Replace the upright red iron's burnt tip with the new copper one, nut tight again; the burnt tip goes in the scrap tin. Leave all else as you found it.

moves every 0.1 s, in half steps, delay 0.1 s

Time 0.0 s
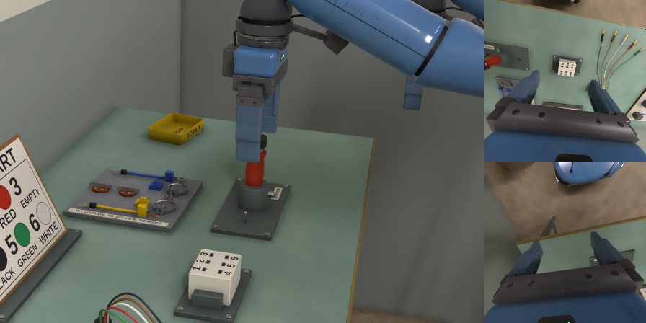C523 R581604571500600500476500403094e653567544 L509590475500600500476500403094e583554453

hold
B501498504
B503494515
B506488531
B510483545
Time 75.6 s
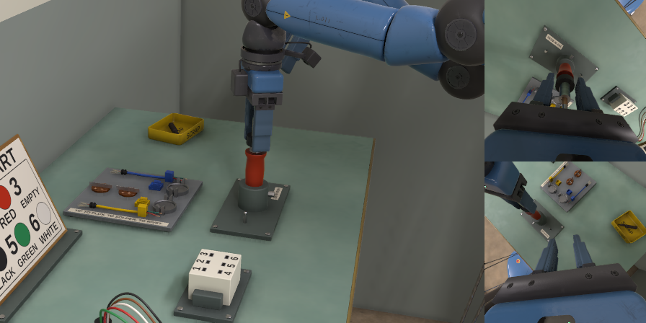C523 R520596584457582462434500575033e602589568 L512616540500600500532500405042e579554496

L500500500500398500500
L500500500500398500500
L500498500500398500500
L500498500500398500500
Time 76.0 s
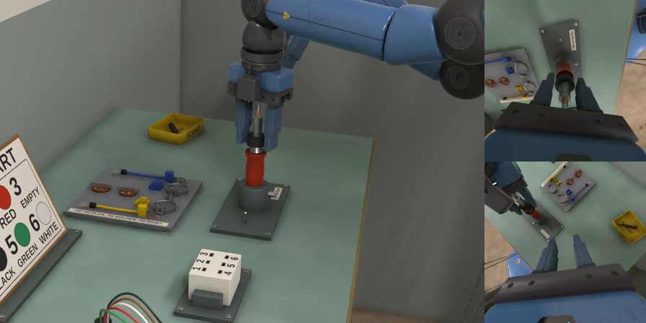C523 R520596584457582462434500575033e602589568 L512616540500600500593500464042e578553496

L500500500500406500500
L500500500500442500500
L500498500500480500500
hold
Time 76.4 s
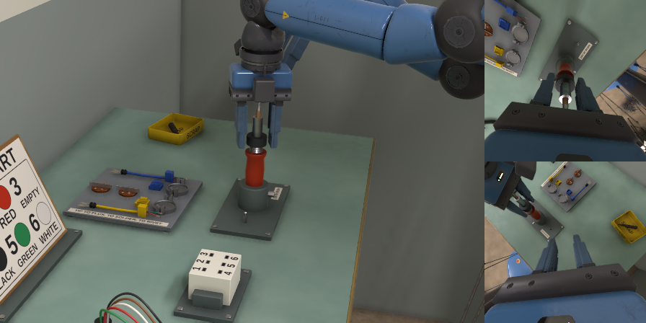C523 R520596584457582462434500575033e602589568 L512616540500600500598500518042e578553496

hold
L500500500500504500460
L500500500500508500460
L502498499500524500460
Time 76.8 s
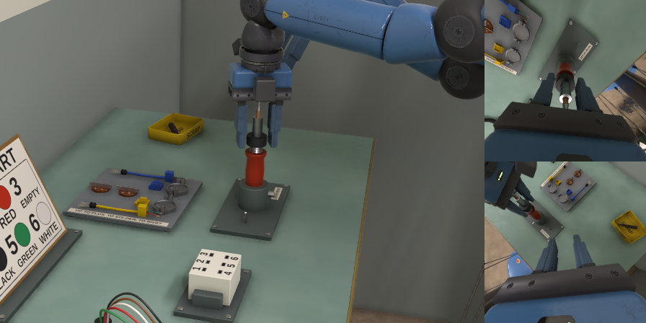C523 R520596584457582462434500575033e602589568 L512616540500600500599500516042e578553496

L502498499500542500500
L500500500500568500466
L502500500500590500500
L502500500500600500500
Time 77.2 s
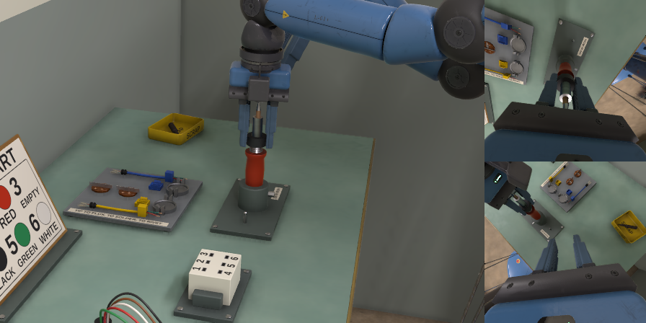C523 R520596584457582462434500575033e602589568 L512616540500600499599500485031e578553496

L502500500500602500500
L502500500500602500500
L502500500500602500500
L502500500500602500500
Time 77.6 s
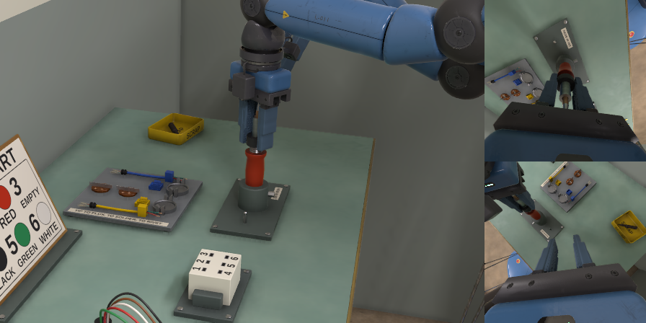C523 R520596584457582462434500575033e602589568 L511616540500600499553500415031e578553496

L502500499500602500500
L504500499502602500500
L504500499500602498500
L504500499500602498500
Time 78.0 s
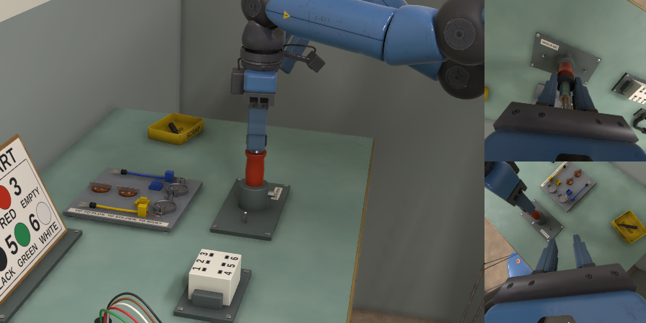C523 R520596584457582462434500575033e602589568 L511616540499600500488500401031e579554496

L502500499500602498500
L502500499500602498500
L503500497500600498500
L503500497500602498500
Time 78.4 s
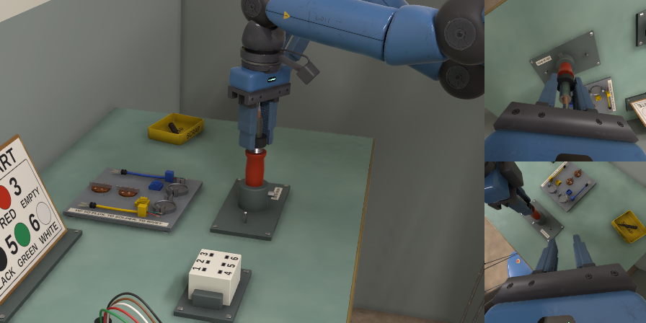C523 R520596584457582462434500575033e602589568 L511616540499600500422500438031e579553496

L503500497500602498500
L503500497500602498500
L503500497499602498500
L501500496498602500500
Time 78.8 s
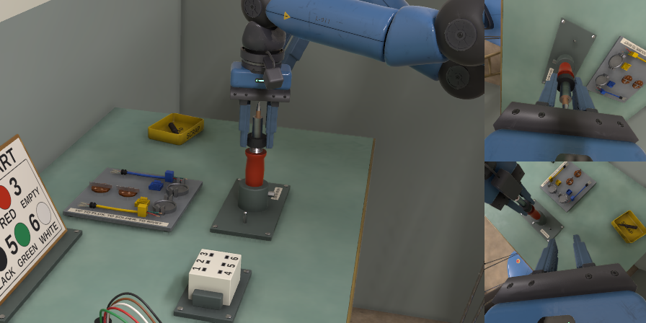C523 R520596584457582462434500575033e602589568 L512616540500600501402499520031e579554496

L501500496498602500500
L501500496498600500500
L501500496498600500500
L501500496498602500500
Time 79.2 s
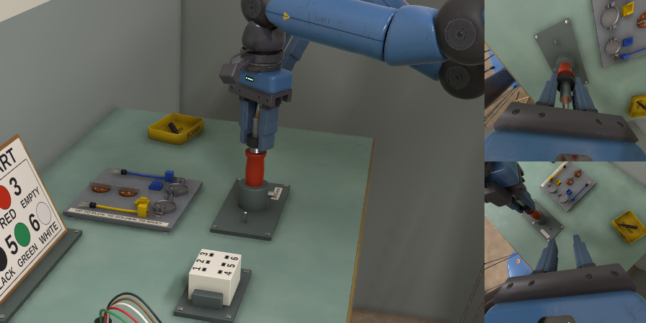C523 R520596584457582462434500575033e602589568 L512617540500600501436499577031e579553496

L500500498498602500500
L500500498498602500500
L499500498498594500500
L499500498498558501500
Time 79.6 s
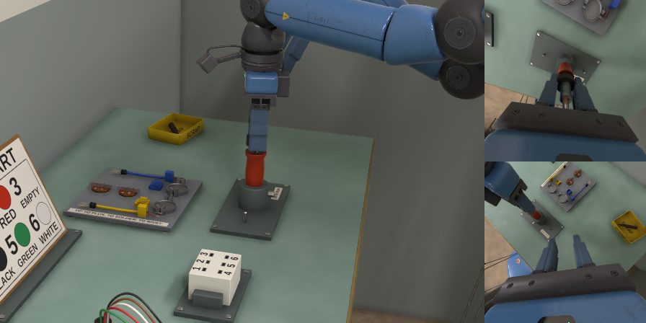C523 R520596584457582462434500575033e602589568 L512617540501600501508499600031e578553496

L500500498498520501500
hold
hold
L500500498498498501511
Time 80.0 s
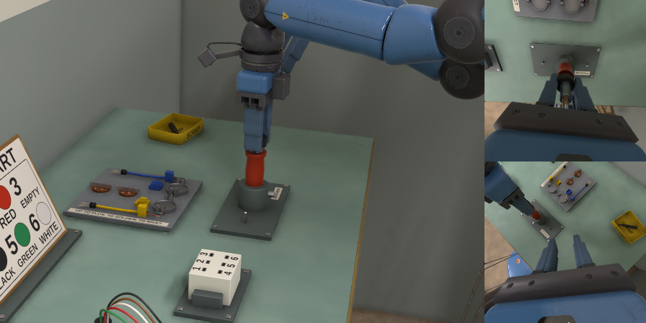C523 R520596584457582462434500575033e602589568 L512617540501600500533499594031e578553496

L500500498498492501500
L500500500498476501500
L500500500498458501500
L500500500498430501500
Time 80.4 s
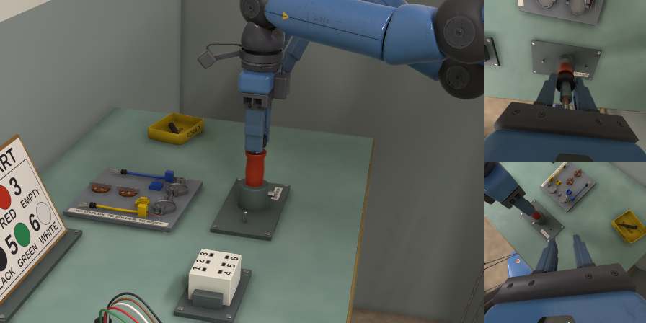C523 R520596584457582462434500575033e602589568 L512617540501600500516500599042e578553496

L500498500500404500500
L500498500500394500500
L500500500500392500500
L500500500500392500500
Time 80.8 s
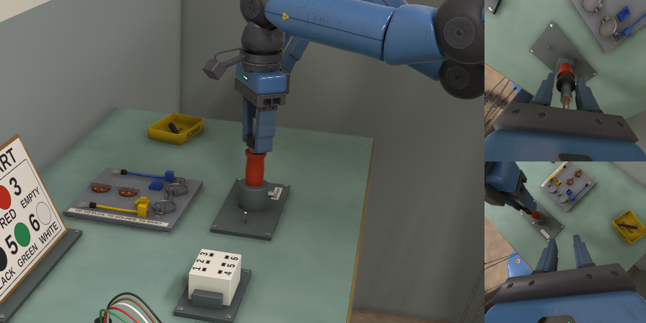C523 R520596584457582462434500575033e602589568 L512617540501600500452500587042e578553496

L500500500500392500500
L500500500500390500500
L500500500500392500500
L500500500500392500500
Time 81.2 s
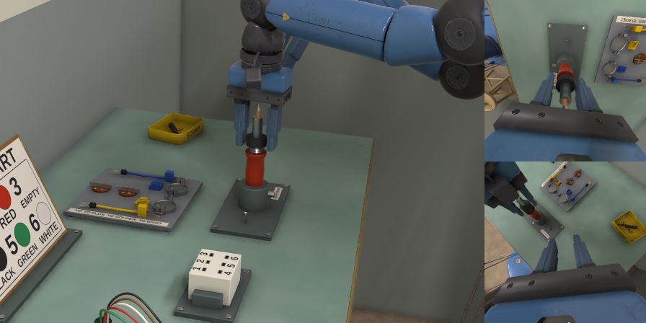C523 R520596584457582462434500575033e602589568 L512617540500600501401500514042e578553496

L502500499500392500500
L502498499500392500500
L500498500500390500500
L500498502500392500500
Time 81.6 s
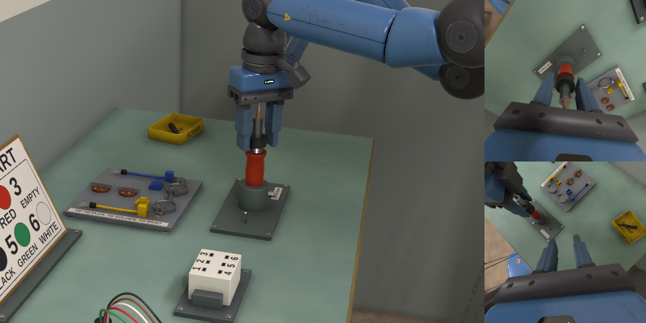C523 R520596584457582462434500575033e602589568 L512617540499600500423500436042e579554496

L500500500500392500500
L500500500500392500500
L500500500500392500500
L500500500500392500500
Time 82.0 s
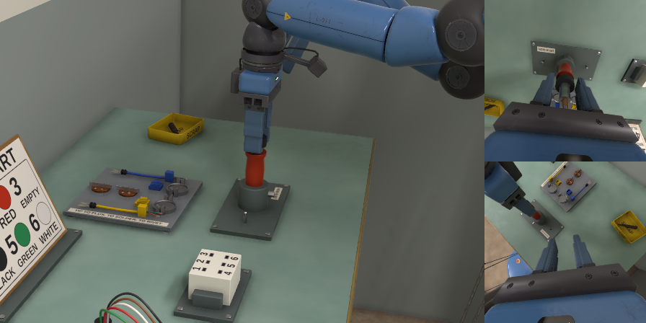C523 R520596584457582462434500575033e602589568 L512617540499600500484500401042e579554496

L500500498500390500500
L500498498500392500500
L500498500500400500500
L500500500500438500500
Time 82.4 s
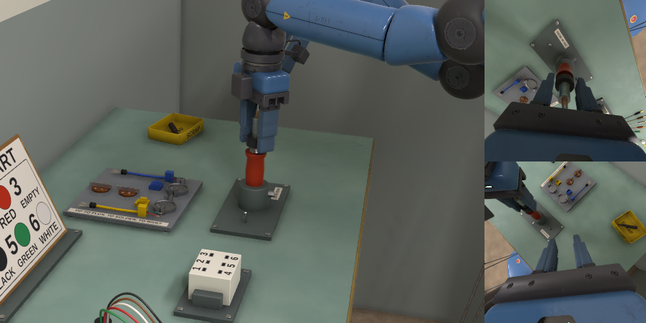C523 R520596584457582462434500575033e602589568 L512617540500600499561500421042e579553496

L500500500502478500500
hold
L502500500500500500500
L502500500
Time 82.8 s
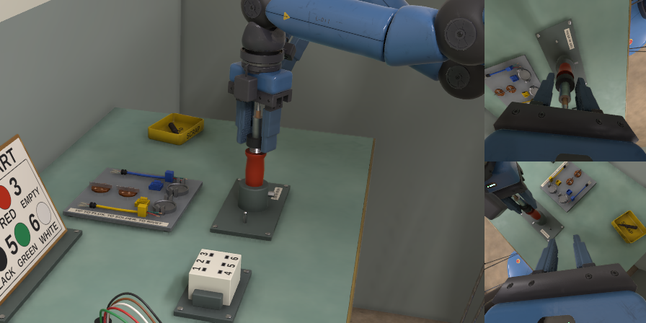C523 R520596584457582462434500575033e602589568 L512617540500600500575500434042e579553496

L500498500500502500460
L500498500500504500460
L500500500500508500460
L500500500500522500500
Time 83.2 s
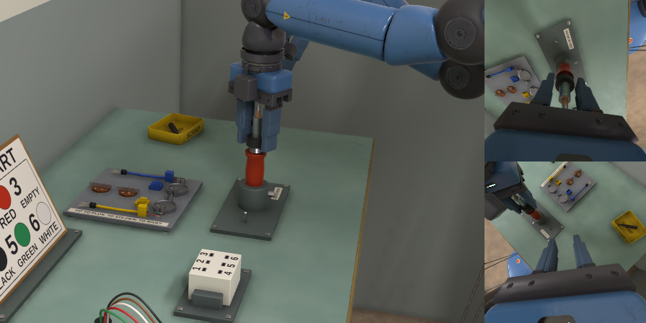C523 R520596584457582462434500575033e602589568 L512617540500600500573500431042e579553496

L500500498500542500500
L502500499500570500468
L502500499500590500500
L502500499500600500500
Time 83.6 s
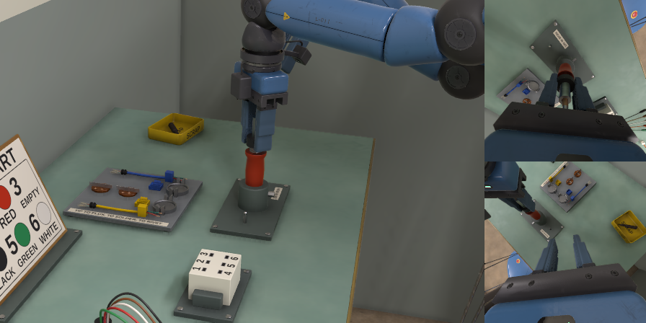C523 R520596584457582462434500575033e602589568 L512617540499600500540500408031e579554496

L502500499500602500500
L502500499500602500500
L502500499500604500500
L502500499500604500500
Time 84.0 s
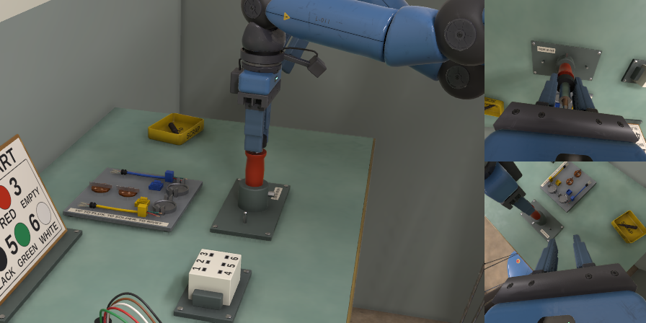C523 R520596584457582462434500575033e602589568 L512617540499600500456500410031e579554496

L502500499500602500500
L502500499500602498500
L502500499500602498500
L502500499500604498500
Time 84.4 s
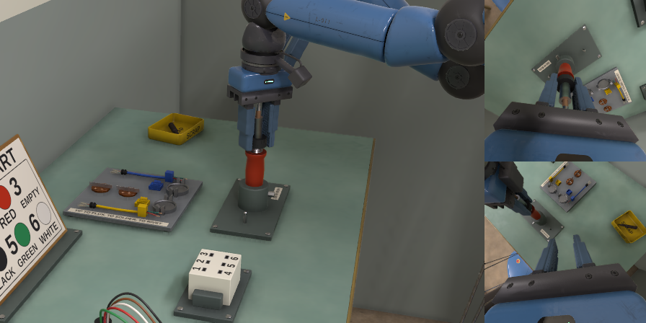C523 R520596584457582462434500575033e602589568 L512617540499600500409499458031e579554496

L502500499500600498500
L502500499500582498500
L502500499500562498500
L502500499499546498500
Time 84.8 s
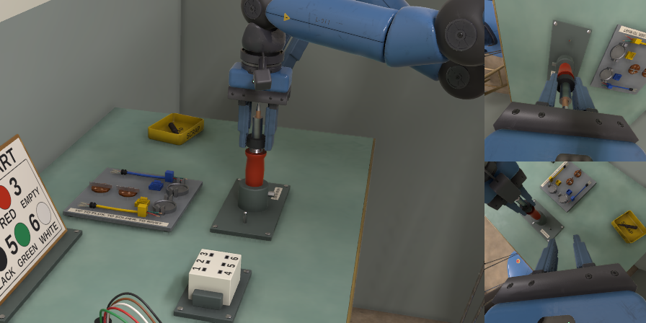C523 R520596584457582462434500575033e602589568 L512617540500600501404499529031e579554496

L502500499499534498500
L502500499499528498500
L502500499499526498500
L502500499499526498500
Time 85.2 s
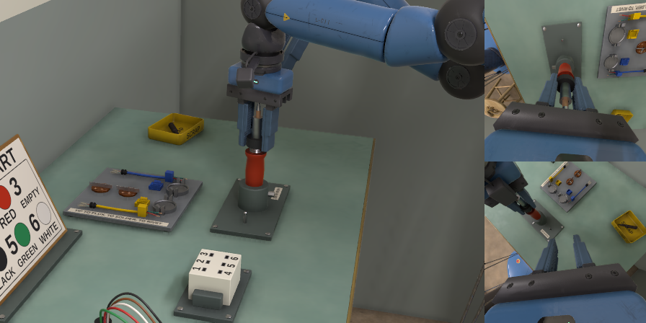C523 R520596584457582462434500575033e602589568 L512617540500600501414499551031e579554496

L502500499499528498500
L502500499498528500500
L502500499498528500500
L502500499498530500500
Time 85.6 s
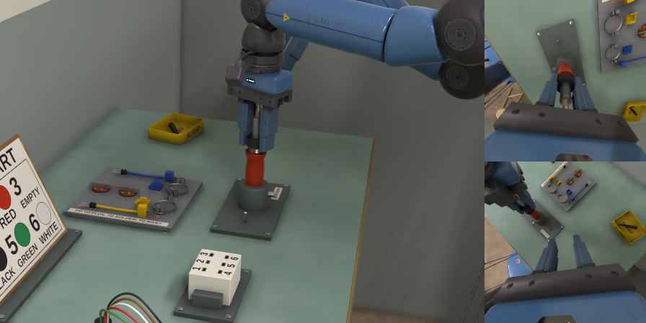C523 R520596584457582462434500575033e602589568 L512617540500600501425499566031e579554496

L502500499498530500500
L500498500500498500500
hold
hold
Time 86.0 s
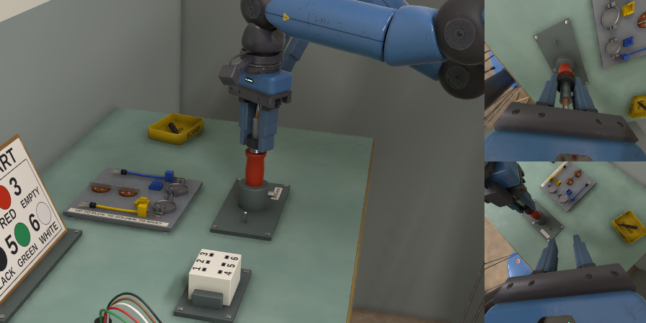C523 R520596584457582462434500575033e602589568 L512617540500600501429500570031e578553496

hold
hold
L500498498500496500513
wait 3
L500500500
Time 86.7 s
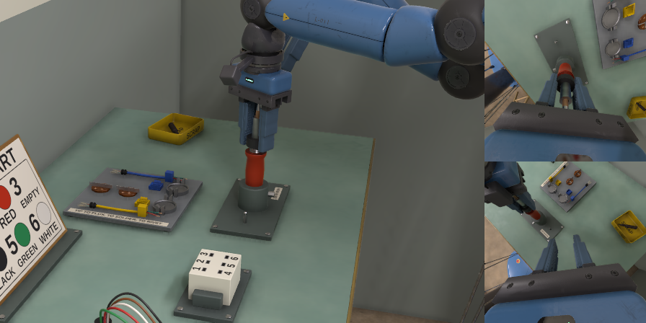C523 R520596584457582462434500575033e602589568 L512617540500600501428500569038e578553496

hold
hold
hold
L500482500500500500516
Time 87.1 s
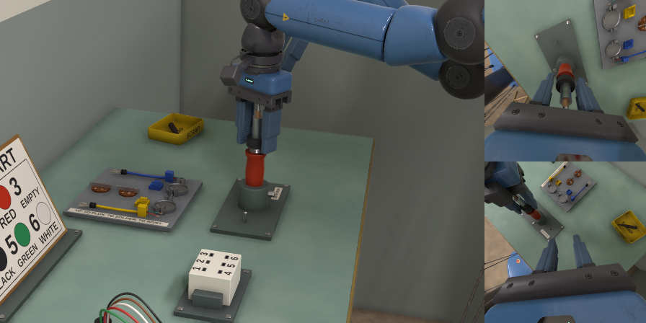C523 R520596584457582462434500575033e602589568 L512617540500600501427500568044e578553496

L500460500
L502436500
L500418498
L496410491
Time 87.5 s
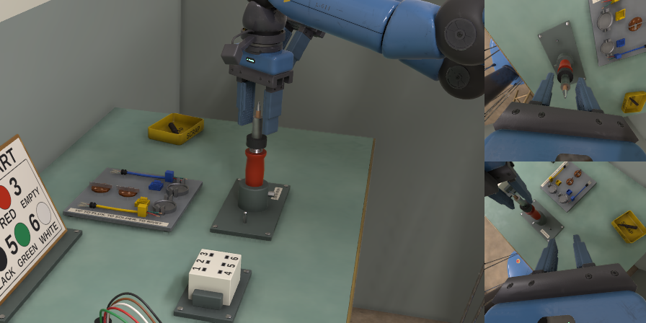C523 R520596584457582462434500575033e602589568 L512604540500600501427499569055e578553496

L489414479500496500500
L475442451500490500500
L461474424498486500500
L458490413498484500500
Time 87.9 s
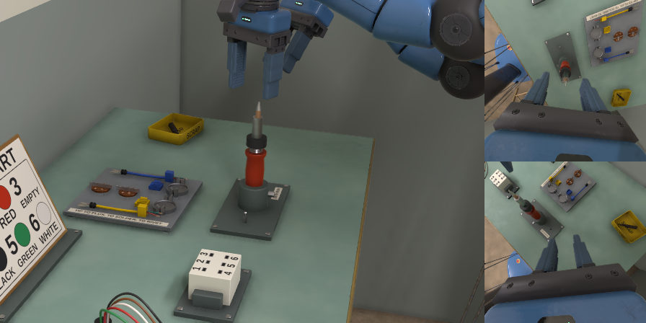C523 R520596584457582462434500575033e602589568 L506591530500600500423499564060e575552492

L460492420500484500500
L471496441500488500500
L483498463500494500500
L492498482
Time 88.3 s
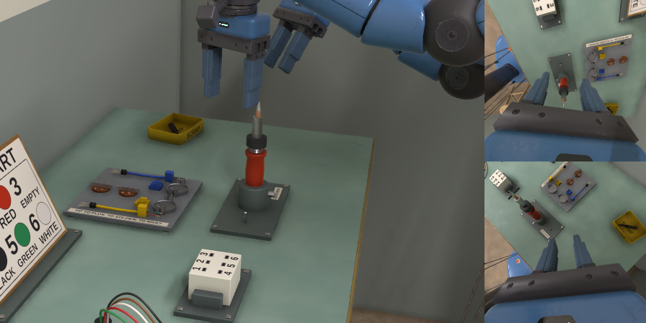C523 R520596584457582462434500575033e602589568 L500590516500600501418499557060e571551486

L499498496498498500500
hold
L500500500500500500500
L500500500
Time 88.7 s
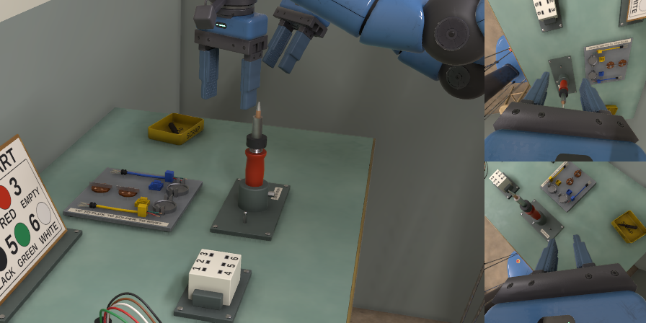C523 R520596584457582462434500575033e602589568 L499590516500600500417500556060e571551485

hold
hold
hold
hold
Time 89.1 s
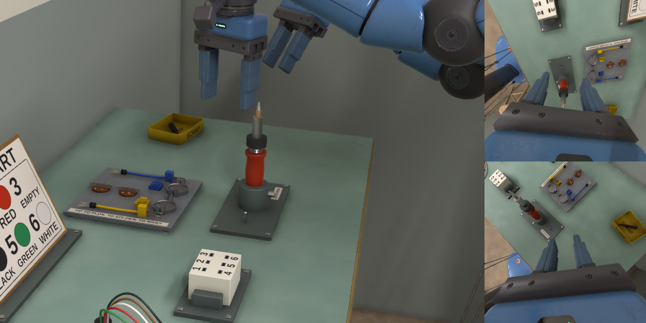C523 R520596584457582462434500575033e602589568 L499590516500600500417500556060e571551485

hold
hold
hold
hold
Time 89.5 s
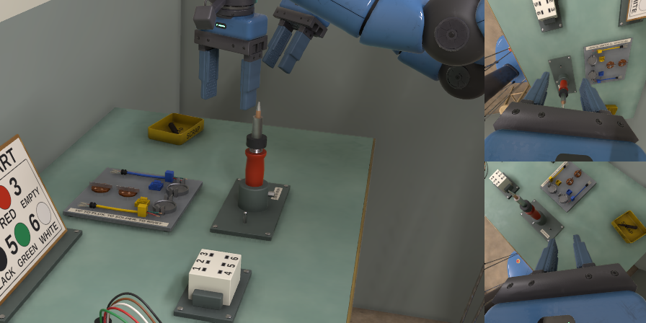C523 R520596584457582462434500575033e602589568 L499590516500600500417500556060e571551485

done
